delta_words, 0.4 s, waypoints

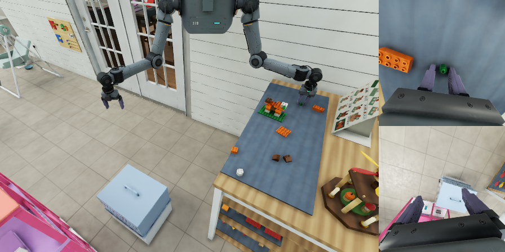R -520 781 1004, 0 100 0, 100 0 -6, 94. L 755 810 1046, 0 100 0, -86 0 51, 33. Base. Camera 1698, -2 70 72, 100 2 0

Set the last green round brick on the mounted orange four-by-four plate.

L right 0 close 33 B500500500
